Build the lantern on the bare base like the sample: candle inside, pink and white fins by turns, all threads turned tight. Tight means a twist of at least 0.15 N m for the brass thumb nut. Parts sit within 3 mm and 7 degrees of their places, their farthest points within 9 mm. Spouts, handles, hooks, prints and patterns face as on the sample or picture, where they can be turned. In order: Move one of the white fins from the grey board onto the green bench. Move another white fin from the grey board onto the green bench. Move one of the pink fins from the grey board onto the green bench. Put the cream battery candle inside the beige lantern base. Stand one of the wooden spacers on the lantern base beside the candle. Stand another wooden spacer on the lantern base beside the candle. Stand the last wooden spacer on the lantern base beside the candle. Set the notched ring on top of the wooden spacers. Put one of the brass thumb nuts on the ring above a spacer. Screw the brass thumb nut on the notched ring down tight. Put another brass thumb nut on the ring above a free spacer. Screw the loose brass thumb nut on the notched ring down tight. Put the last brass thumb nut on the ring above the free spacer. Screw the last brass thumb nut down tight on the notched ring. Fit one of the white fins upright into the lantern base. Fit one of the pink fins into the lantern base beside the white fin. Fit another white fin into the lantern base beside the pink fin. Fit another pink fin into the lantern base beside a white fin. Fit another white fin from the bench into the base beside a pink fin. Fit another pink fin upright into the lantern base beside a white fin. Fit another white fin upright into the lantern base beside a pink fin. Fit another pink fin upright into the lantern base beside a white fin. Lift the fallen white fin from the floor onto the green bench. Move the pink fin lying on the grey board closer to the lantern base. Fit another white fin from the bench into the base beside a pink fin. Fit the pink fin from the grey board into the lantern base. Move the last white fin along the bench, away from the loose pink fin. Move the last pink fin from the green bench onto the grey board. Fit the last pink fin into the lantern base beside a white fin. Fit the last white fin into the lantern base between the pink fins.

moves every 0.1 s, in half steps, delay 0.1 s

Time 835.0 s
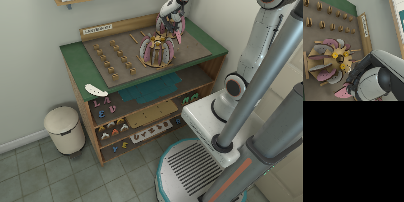C549 R540660535532592522413519546000t522554676i534575678m509576678r485561580l469559572e597560425

R497512547486538542500
R495514532484540541500
R492512523485536537500
R488510507491524524500
R485508494496512513500
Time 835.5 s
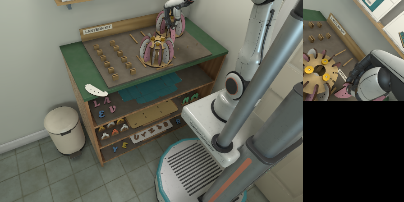C549 R537664545502600503430499572000t522554676i534575678m509576678r485561580l469559572e596562432

R489504488
hold
R499498498500502500500
hold
R501498498500500500500
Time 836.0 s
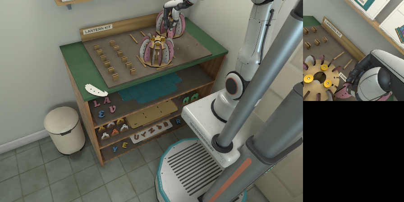C549 R534665543498600502433497574000t522554676i534575678m509576678r485561580l469559572e596562432

Rt504529488i496485494m499487493
R502500494t505535485i495482492m499484491
R499502489500498500500t505535484i495481492
R497500487t505536484m499483491
R497500487
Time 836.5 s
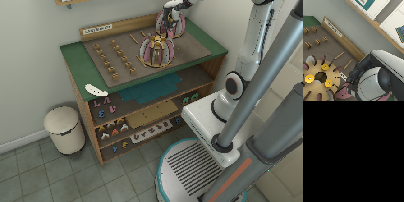C549 R534665542499600502432498574000t522555676i534575678m509576678r485561580l469559572e597562431

hold
hold
R501498498
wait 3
R501498496
hold
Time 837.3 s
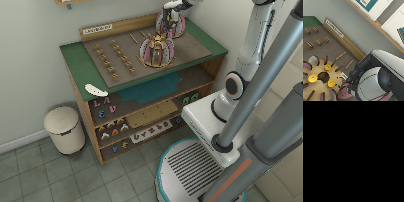C549 R534665541499600502432498574000t522555676i534575678m510576678r485561580l469559572e597561430

hold
R501498498
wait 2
R501500498499500502500
R499502496500498506500
R497504495502498507500
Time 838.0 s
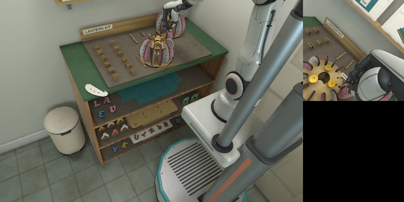C549 R533665540497600502432497573000t522555676i534575678m510576678r485561580l469559572e597561430

R497506495
R497506495
R497508495
R498510493
R496514493
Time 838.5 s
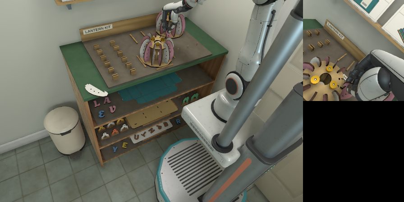C549 R532667540495600503432494573000t522555676i534575678m510576678r485561580l469559572e597561430

R496514493
R496514493
R496514493
R496514493
R496512493
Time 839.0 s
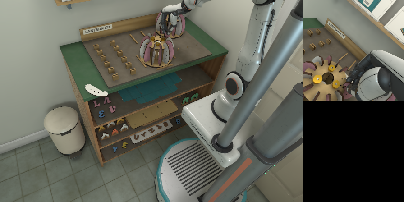C549 R531670538495600503432495573000t522555676i534575678m510576678r485561580l469559572e596562430

R499512496
R501514496
R501514496
R501514498
R501514498
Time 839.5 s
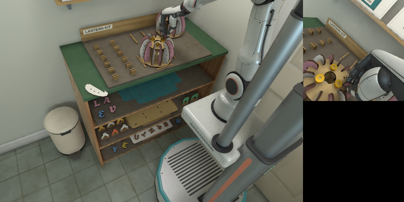C549 R531673538495600503432494573000t522555676i534575678m510576678r485561580l469559572e596562432

R501514498
R501514498
R501512498
hold
hold
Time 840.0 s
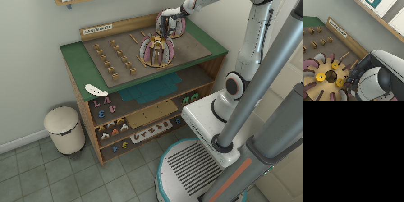C549 R530674538495600503432494573000t522555676i534575678m510576678r485561580l469559572e595562432

R502514499
R502520499
hold
Rt504535485
R501514498
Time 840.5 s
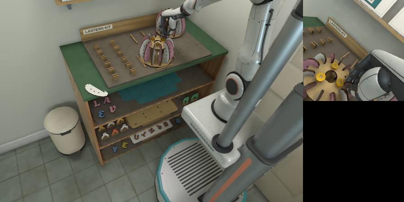C549 R531675538495600503432494573000t522555676i534575678m510576678r485561580l469559572e595562432

R501508498t503527489i496486494m498487493
R501506498t501509497i499495498m499495498
Rt500499500i500501500m500501500
Rt500499500
Rt500499500i500502500m500502500
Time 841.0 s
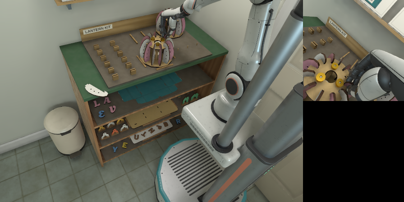C549 R530675538495600503432495573003t522553676i534577678m510577678r485561580l469559572e595562432

R502502499t500499500i500502500m500502500
Rt500497500i500503500m500503500
hold
Rt500496500
hold
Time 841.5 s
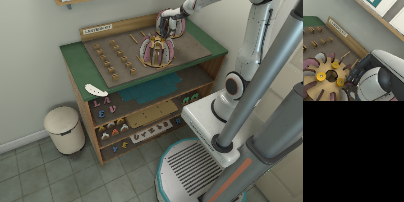C549 R531675538495600503432495573007t522552676i534580678m510581678r485561580l469559572e595562433

Rt501496500r501500500l499500500
R501490498
R501478498
R502466499t501497501
R502458499t500500501i500502500m500501500r500499502l501500502
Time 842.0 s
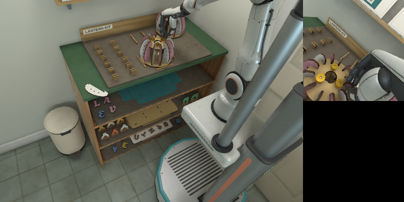C549 R531672538495600503432495573011t523548676i534580678m510581678r486561580l468559572e596562431

R501448498t499503501r499499502l502496504
R501444498r499497509l501498504
R502462501m499501500r499498505l501498507
Rr500499504l501499506
Rr500500503l501500503
